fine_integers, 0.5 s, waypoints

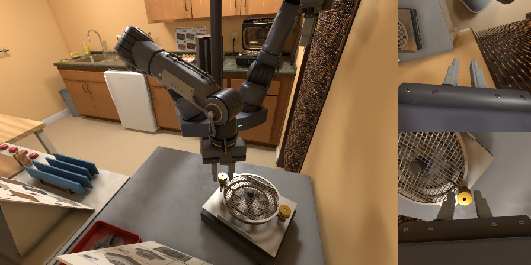R 535 -160 135, 0 0 -100, -19 -98 0, 34. L 362 159 442, 0 0 -100, -61 79 0, 20. Base. Camera 884 -286 539, -82 15 -56, 22 97 -6
53515,-15998,13542,-31267,2952,-18,3407,36221,15912,44227,-10133,29675,44,1955,0,0,0

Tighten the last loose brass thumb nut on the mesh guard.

53514,-16031,13554,-31240,3246,-10,7,36229,15913,44222,-10133,29673,55,1955,5,-4,3
